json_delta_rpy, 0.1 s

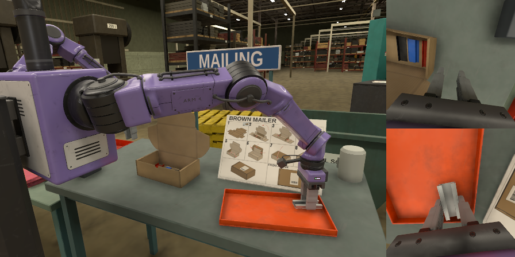R 525 -573 21, 0 0 -100, 85 53 0, 34. L 456 177 153, 0 -10 -99, -3 99 -10, 30. Base. Camera -247 -693 476, 78 57 -27, 58 -81 -4

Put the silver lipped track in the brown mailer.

{"right": {"position": {"x": -2.0, "y": 15.6, "z": 9.8}, "rotation": {"roll": 0.0, "pitch": 0.1, "yaw": 2.5}, "grip": 0.00}}
